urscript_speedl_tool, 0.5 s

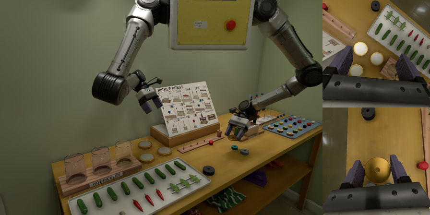R 387 475 987, -53 71 -46, -66 0 75, 57. L -35 314 966, 52 79 -32, -50 -2 -86, 94. Base. Camera 594, 0 31 95, 100 0 0

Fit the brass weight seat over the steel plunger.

speedl(in_tool([0.031, 0.025, -0.234, -0.25, 0.00, 0.25]), a=5) # right
rq_move(127) # right
speedl(in_tool([0.000, 0.000, 0.000, 0.00, 0.00, 0.00]), a=5) # left
rq_move(0) # left
set_base([0.000, 0.000, 0.000])
